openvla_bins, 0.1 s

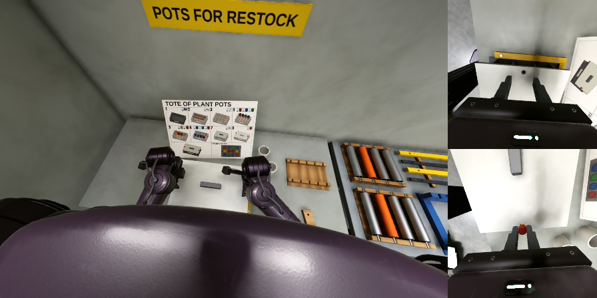R 93 161 643, 0 51 86, 13 -86 50, 17. L -193 132 666, 0 50 86, 13 -86 50, 45. Base. Camera 753, 0 -50 -86

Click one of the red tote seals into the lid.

128 131 132 128 128 128 0 128 128 128 128 128 128 105 128 128 128
